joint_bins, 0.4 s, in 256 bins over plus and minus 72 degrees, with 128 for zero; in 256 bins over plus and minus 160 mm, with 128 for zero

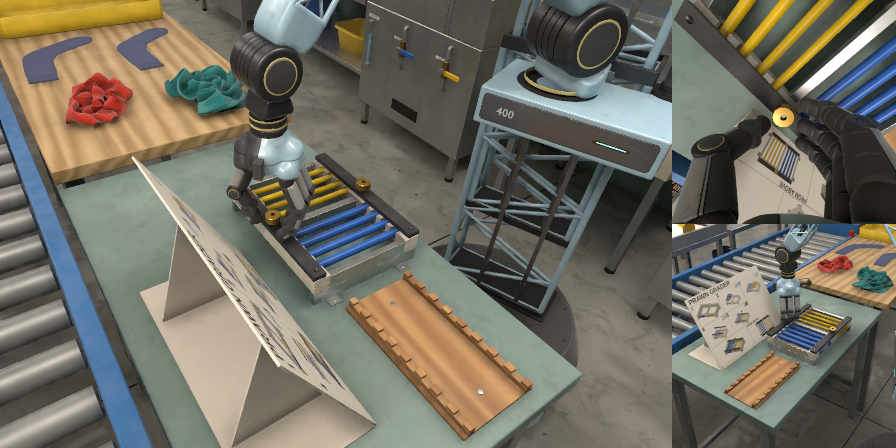R joints 36 38 10 109 -11 34 -133, 616 -298 857, 0 0 -100, -42 91 0, 36, tips 0 -30 176, 30 28 178, 0 29 178, -30 28 178. Torso joints 482. Base. Camera 1130 180 1415, -65 -42 -63, -58 81 5

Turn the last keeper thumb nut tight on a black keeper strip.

128 128 128 128 128 128 128 34 128 132 128 128 123 128 128 123 128 128 124 128 128 128 128 128
